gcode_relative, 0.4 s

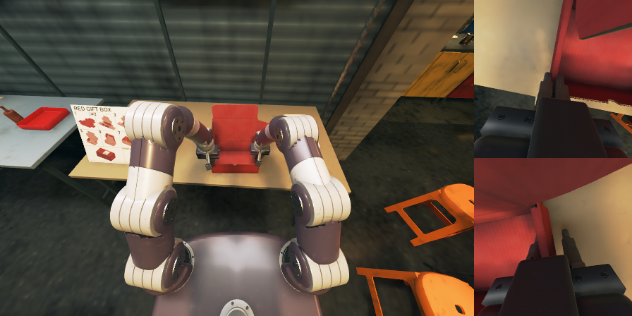R 574 -115 25, 33 0 -94, -1 -100 0, 32. L 495 126 82, 22 0 -98, 0 -100 0, 9. Base. Head 0 51. Camera 19 0 706, 62 0 -78, 0 -100 0

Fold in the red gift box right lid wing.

T1 G91 G1 X-6.8 Y0.6 Z61.6
T2 G91 G1 X-0.6 Y-0.2 Z-0.4 A-0.1 B0.1 C-0.1 S0.0
